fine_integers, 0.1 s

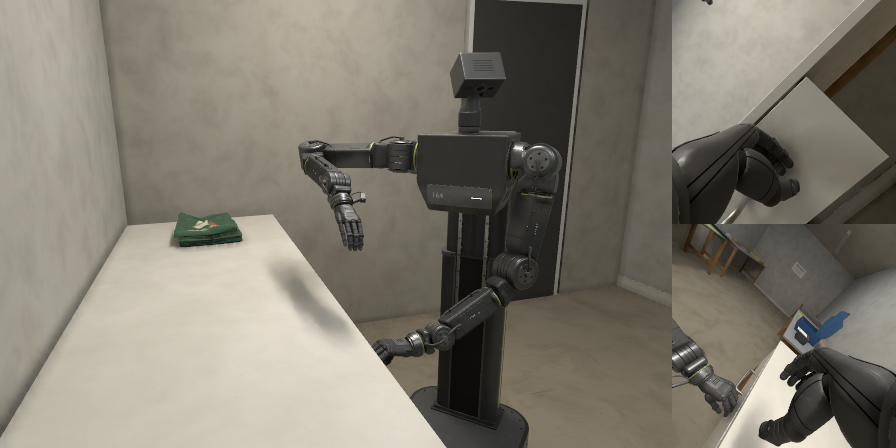R 405 -194 1008, 14 15 -98, 66 72 21, 53, tips 13 7 105, 18 72 105, 3 73 105, -10 73 102, -24 75 92. L 477 -104 704, 51 -44 -74, -55 49 -67, 13, tips 12 -26 104, 18 -52 105, 3 -52 105, -10 -53 102, -23 -55 92. Base. Camera 1463 415 1372, -82 -52 -24, -53 85 -2
40492,-19360,100812,10989,28451,2992,5302,1262,665,10466,1774,7192,10520,322,7261,10519,-1038,7280,10222,-2360,7536,9164,47717,-10385,70354,-11009,24430,-9430,1301,1240,-2632,10430,1762,-5222,10540,349,-5165,10498,-1043,-5279,10217,-2301,-5467,9203,0,0,0

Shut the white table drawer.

40551,-19389,100777,10991,28459,2975,5357,1274,633,10466,1770,7173,10520,320,7267,10514,-1043,7304,10222,-2362,7551,9183,48496,-10936,70381,-11032,24459,-9419,1862,1244,-2623,10433,1761,-5272,10490,149,-6265,10798,-1042,-5304,10223,-2308,-5507,9202,-12,12,4
